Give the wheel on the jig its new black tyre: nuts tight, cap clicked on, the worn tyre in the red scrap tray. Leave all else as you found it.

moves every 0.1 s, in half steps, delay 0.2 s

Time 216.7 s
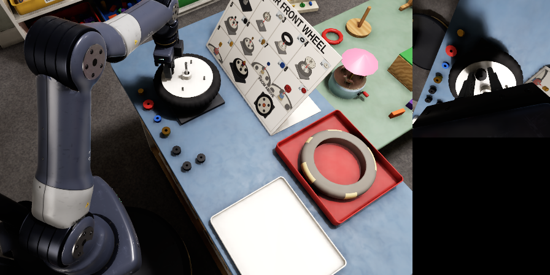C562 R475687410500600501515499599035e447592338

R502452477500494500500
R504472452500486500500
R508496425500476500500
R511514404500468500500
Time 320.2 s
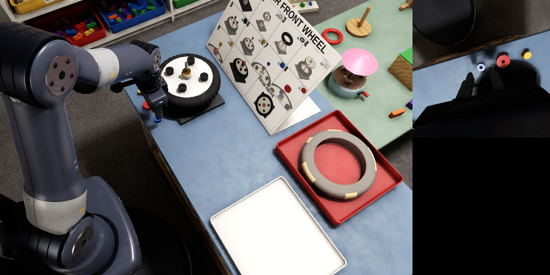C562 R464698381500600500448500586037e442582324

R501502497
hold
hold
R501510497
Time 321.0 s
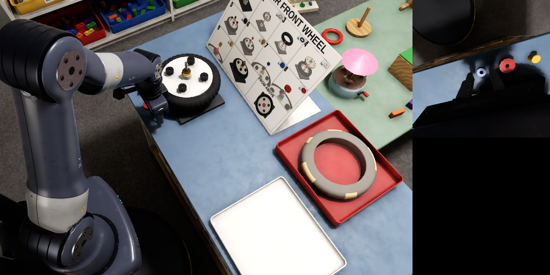C562 R464705380500600500448500586037e443584328

hold
hold
R499498498500502500463
hold
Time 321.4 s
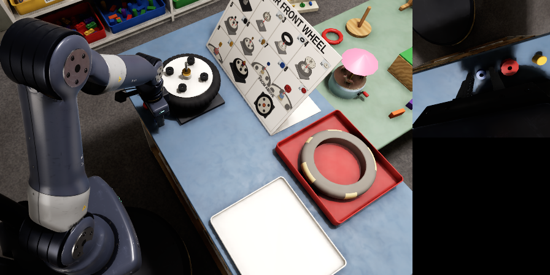C562 R464709381500600500448500586037e444586329

hold
hold
hold
hold
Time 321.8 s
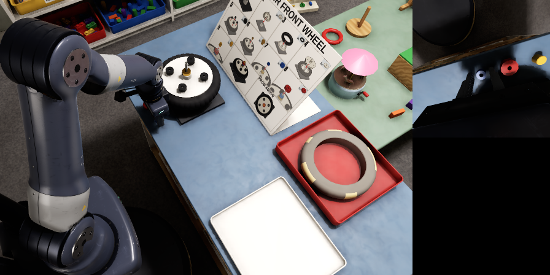C562 R464709381500600500449500586034e444586329

hold
hold
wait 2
R501486497
R502468499
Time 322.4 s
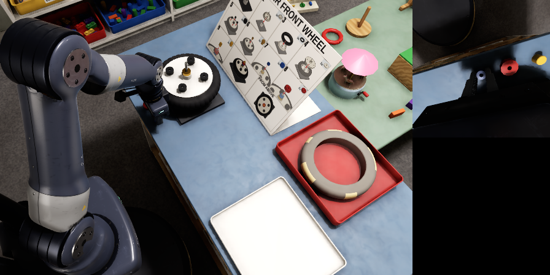C562 R464709381500600500449500586021e444586329

R503438501
R506414506
R515400516
R528398527500498500500
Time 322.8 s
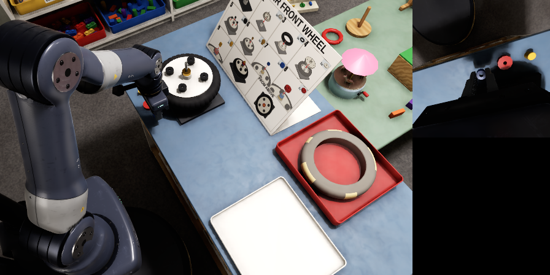C562 R465702381500600500449500586021e442583325

R540404543
R552416557
R561432567
R567446573
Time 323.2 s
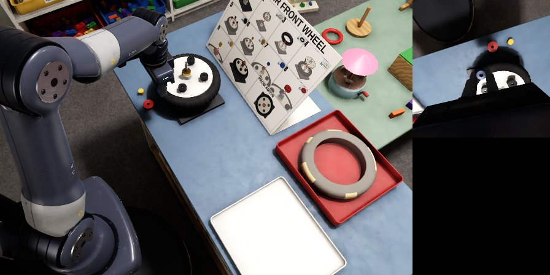C562 R470681387500600500448500586021e441580319

R563470566
R554490556
R533506536
R513514513
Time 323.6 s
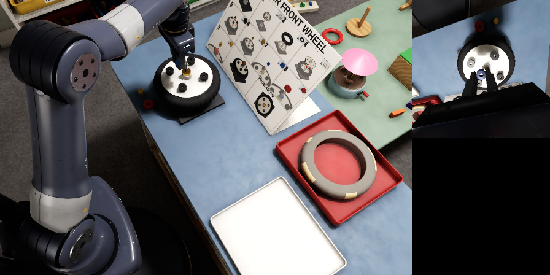C562 R484669403500600500448500586021e447586328

R503510501
hold
hold
hold
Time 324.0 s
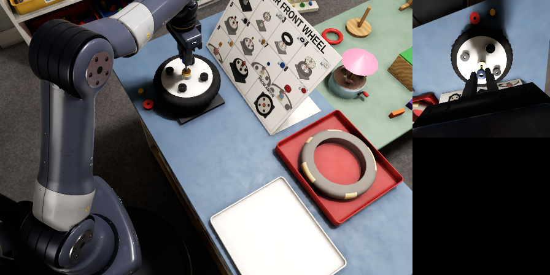C562 R488671406500600500448500586021e450590333

R499500498
R500504500
R502508499
R501510497
R499510496
R499510498
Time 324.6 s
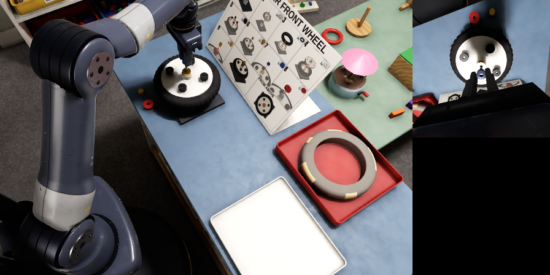C562 R488672407500600500448500586021e451590334

R499510498
R501510497
R501508497
R501508497
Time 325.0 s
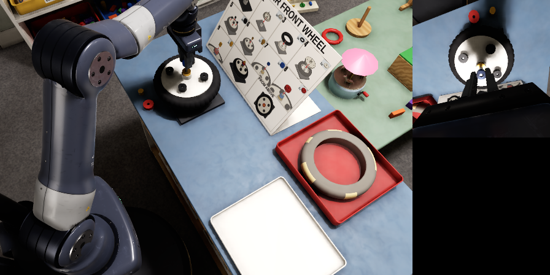C562 R488675407500600500448500586021e451591334

R498508497
R498508497
R501508497
R501510497
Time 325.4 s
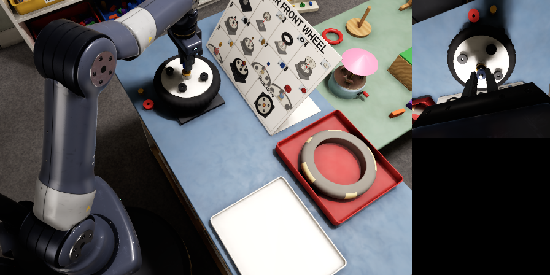C562 R488677407500600500448500586021e451591335

R501510497
R499508498
R501508497
R501510497
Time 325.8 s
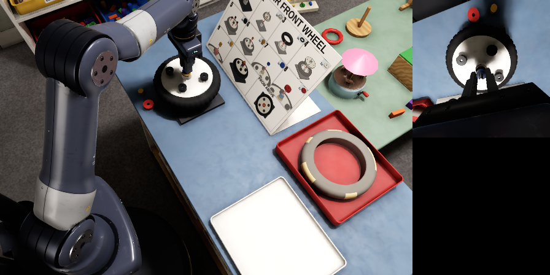C562 R488679407500600500448500586021e451592335

R501508497
R499502498
hold
hold
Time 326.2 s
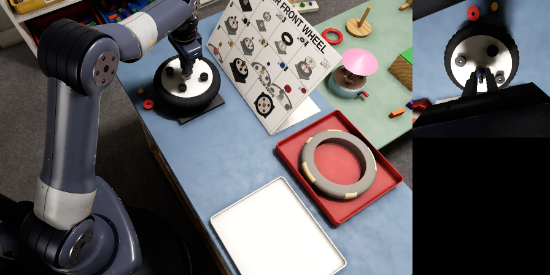C562 R488681407500600500448500586021e452592336

R499500498500500500515
hold
hold
hold
R501490497
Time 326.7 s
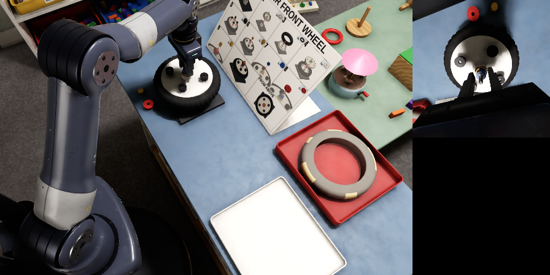C562 R487682407500600500448500586035e452592336

R501478497
R491470494503500501514
R474472486
R450486475500500500500
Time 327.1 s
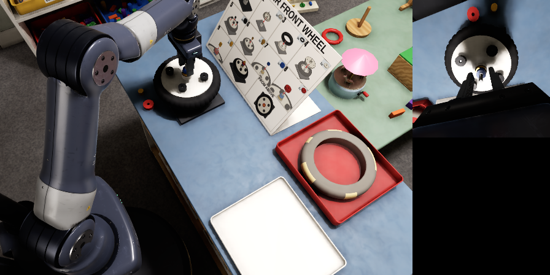C562 R488680407500600500448500586036e451592336

R424506464
R406526459
R402542457
R418558463
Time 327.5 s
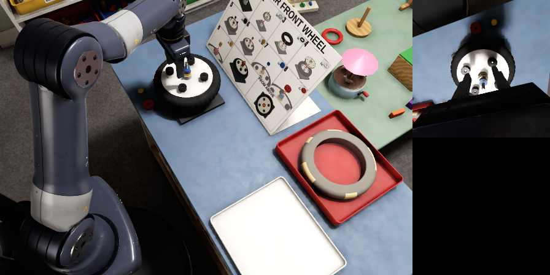C562 R478677402500600500448500586050e446586330

R436576468
R457580478
R478572488
R495548496
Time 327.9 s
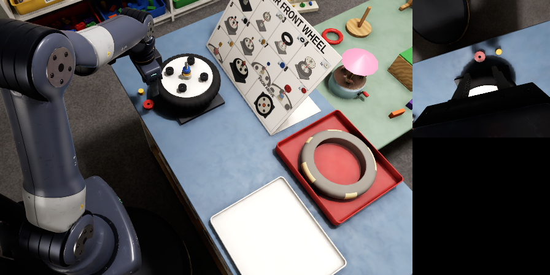C562 R459690395500600500448500586050e439583327

R501528497
R501512497500502500500
hold
hold
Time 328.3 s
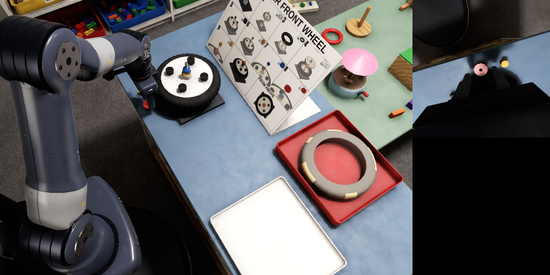C562 R457702394500600500448500586050e439586332

hold
R499512498
R499526496
R499530496
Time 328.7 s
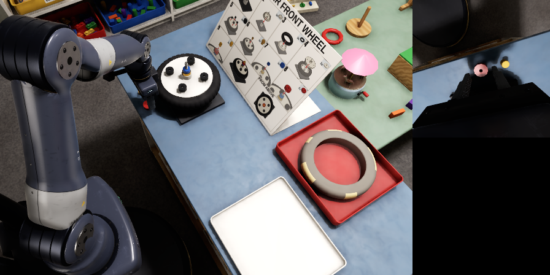C562 R457702393500600500449500586050e439587333

R499522496
R499512496
R499504498
hold
